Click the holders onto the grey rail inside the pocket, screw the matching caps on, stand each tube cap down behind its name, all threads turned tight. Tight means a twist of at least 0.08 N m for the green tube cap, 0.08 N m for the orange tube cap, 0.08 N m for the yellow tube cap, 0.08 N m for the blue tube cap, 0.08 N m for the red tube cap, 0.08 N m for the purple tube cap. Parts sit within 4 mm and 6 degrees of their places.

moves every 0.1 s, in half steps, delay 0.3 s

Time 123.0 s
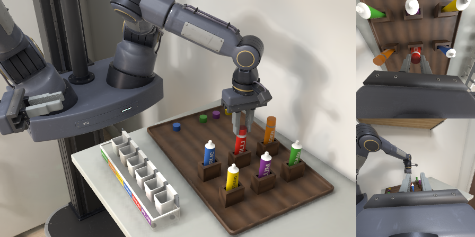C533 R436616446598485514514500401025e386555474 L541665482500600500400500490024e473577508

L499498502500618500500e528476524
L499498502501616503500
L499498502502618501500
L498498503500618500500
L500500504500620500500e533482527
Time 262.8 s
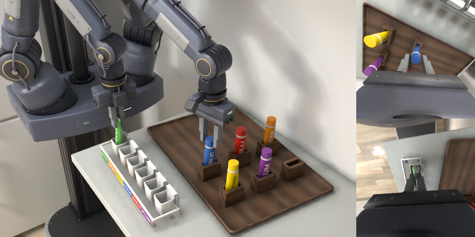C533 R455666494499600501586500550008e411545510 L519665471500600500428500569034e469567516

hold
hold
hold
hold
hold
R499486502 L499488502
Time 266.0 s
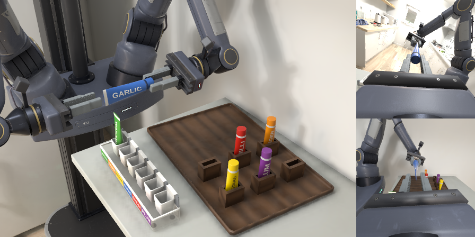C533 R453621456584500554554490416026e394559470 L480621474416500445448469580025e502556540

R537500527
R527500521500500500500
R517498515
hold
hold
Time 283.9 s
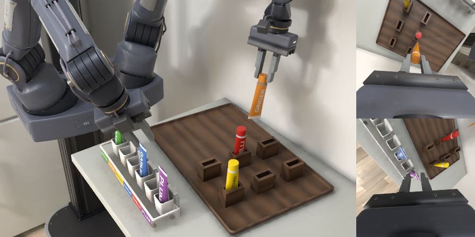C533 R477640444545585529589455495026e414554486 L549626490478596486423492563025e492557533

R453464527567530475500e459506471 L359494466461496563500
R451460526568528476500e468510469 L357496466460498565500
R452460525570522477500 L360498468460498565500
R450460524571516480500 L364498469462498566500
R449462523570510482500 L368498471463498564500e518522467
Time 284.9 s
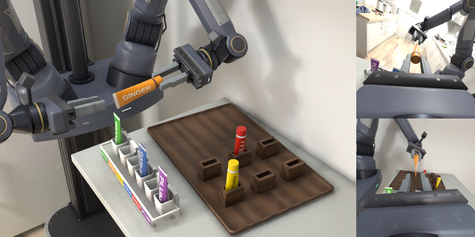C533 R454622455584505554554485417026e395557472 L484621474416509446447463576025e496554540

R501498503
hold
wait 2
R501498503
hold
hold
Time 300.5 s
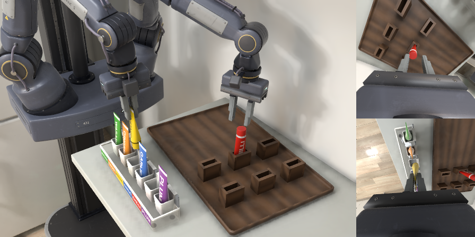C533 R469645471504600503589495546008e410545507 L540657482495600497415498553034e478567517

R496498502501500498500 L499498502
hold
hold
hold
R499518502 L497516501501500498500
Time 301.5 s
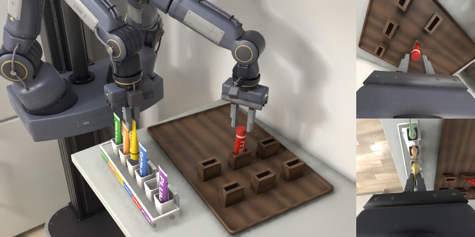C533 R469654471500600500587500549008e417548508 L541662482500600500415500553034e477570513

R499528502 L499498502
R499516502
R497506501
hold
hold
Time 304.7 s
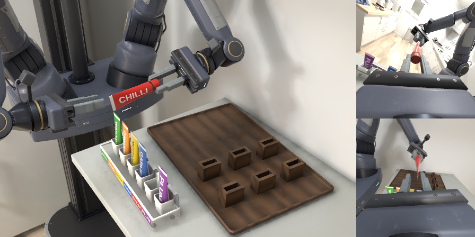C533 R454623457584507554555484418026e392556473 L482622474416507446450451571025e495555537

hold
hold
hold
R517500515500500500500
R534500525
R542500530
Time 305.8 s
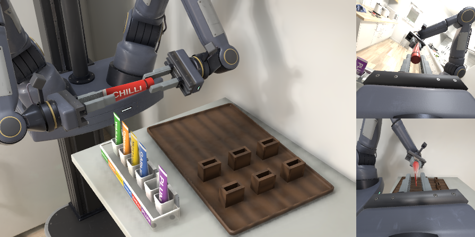C533 R461622461584500555554490417026e395558472 L480621474416500445452451573025e496557535

R499498502501500498500
hold
hold
R498500503500500500481
hold
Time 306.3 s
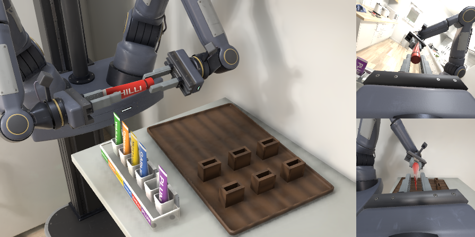C533 R463622463584499555554490417026e396558472 L480621474416500446452451573025e496557535

R499498502
hold
hold
hold
hold
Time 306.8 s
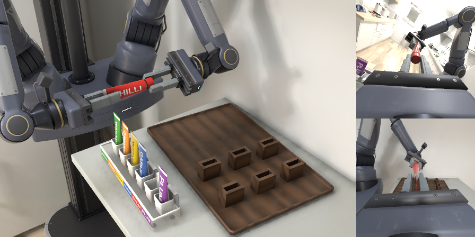C533 R463622462584499555554490417010e396558472 L480621474416500445452451573025e496557535

hold
L499500502500500500510
L499500502500500500509
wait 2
L503498507
L510498511
L524498519
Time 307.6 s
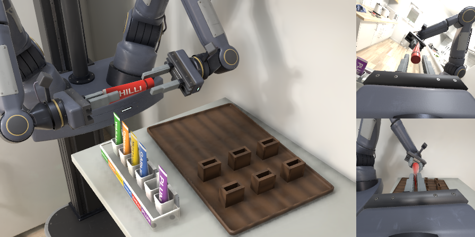C533 R463622462584499555554490417008e396558472 L480622474416500445452451573035e496557535

L537498527e532504517
R503500502493500503500 L539498528e539504524
R507500500480500506500 L530498523e531504521
R515498495462498509500 L517498515e517504510
R524500491440494515500 Le510502503
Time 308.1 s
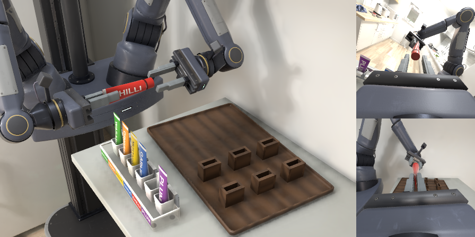C533 R463622462584500555554490417008e396557472 L486621478416500445452451573034e502557538

R532500487425486520500
R531500484420480524500 L499500502
R528500482422476525500e511478551
R528498482423470526500
R528498482428464529500
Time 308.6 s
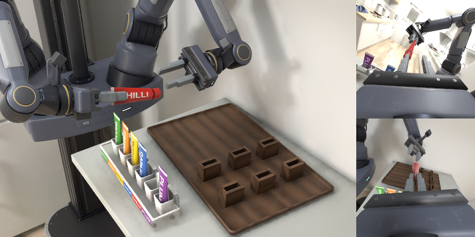C533 R468622460579531553561464429008e394551481 L489621480416500445452451573034e504557540

R527498479432458531500
R524506480438454532500
R522514479440450536500
R520528479447448540500
R520548479453448542500
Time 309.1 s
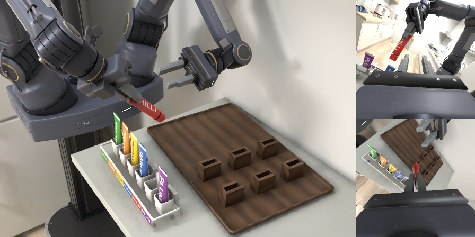C533 R476622455551579534586452484008e400547492 L489621480416500445452451573034e504557540

R518572483464454536500
R512590488475466529500e578536510
R504588493485482517500e558530505
R498570499494492506500e534522497
R496540500e516512493
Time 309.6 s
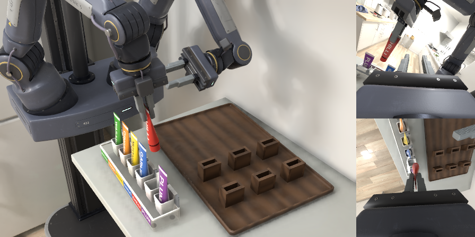C533 R482633449508599506591490541008e421553496 L489622480416500445452451573034e504557540

R497516501500500500500e508506495
R497502501
hold
hold
hold
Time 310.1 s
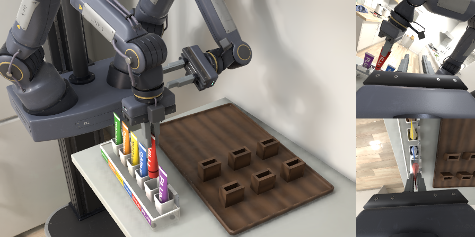C533 R482648448500600500587500550008e430557497 L489621480416500445452451573034e504557540

hold
R497496501 L497498501
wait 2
L497498501
hold
R497502501
R496518502
R498538503
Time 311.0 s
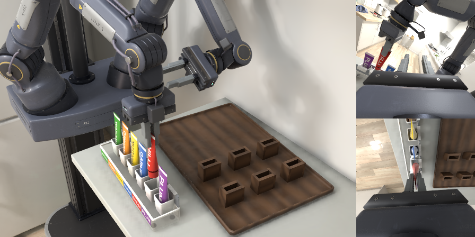C533 R482648447500600500587500549008e430557496 L489621480416500445452451573034e504557540

R499552502
R497560501
R497554501
R497544501
R497528501
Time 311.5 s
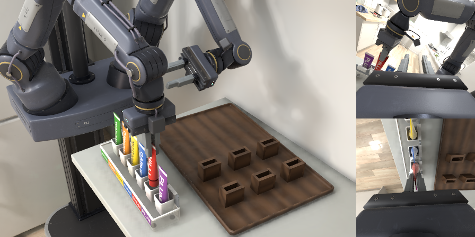C533 R482657448500600500587500549008e432559495 L489621480416500445452451573034e504557540

R499516502
R499506502
hold
hold
R497500501500500500526
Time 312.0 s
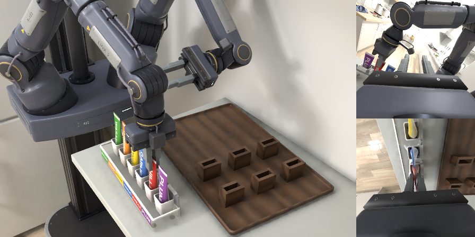C533 R482666447500600500587500549008e435563493 L489621480416500445452451573034e504557540

hold
hold
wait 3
R498498503
hold
R499490502
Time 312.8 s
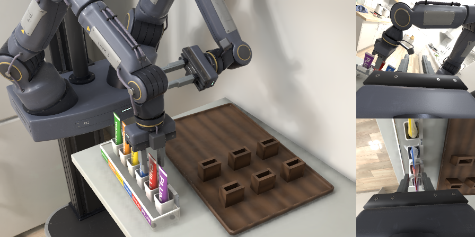C533 R482666447500600500587500549034e435563493 L489621480416500445452451573034e504557540

R497478501
R497458501
R497438501
R497424501
R497420501
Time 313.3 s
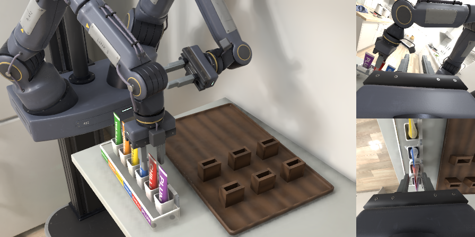C533 R482663448500600500587500549034e435562493 L489621480416500445452451573034e504557540

R500432500
R499448502
R497470501
hold
hold
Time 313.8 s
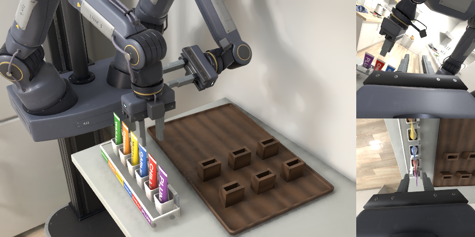C533 R482645448500600500587500549034e428557496 L489621480416500445452451573034e504557540

hold
hold
hold
hold
hold
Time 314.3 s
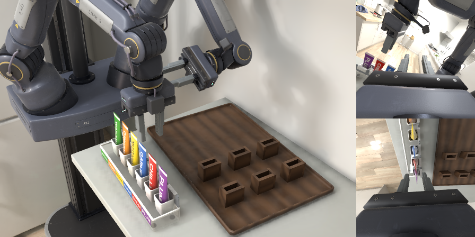C533 R482642447500600500587500549034e427556497 L489621480416500445452451573034e504557540

hold
hold
hold
hold
hold
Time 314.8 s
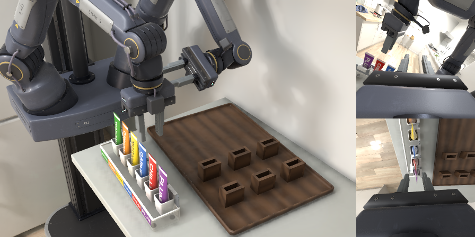C533 R482643447500600500587500549034e427556497 L489621480416500445452451573034e504557540

done
